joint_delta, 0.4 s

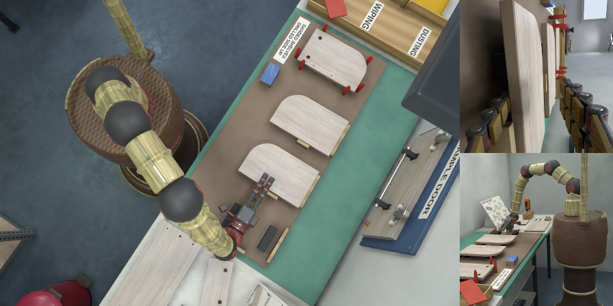R joints 25 52 32 77 -115 -84 108, 573 22 75, 5 97 -24, 2 24 97, 60. Torso joints 252. Base. Camera 534 -159 1417, -9 16 -98, 87 49 0

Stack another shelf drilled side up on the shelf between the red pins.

R501495500504499498503443 B500500500
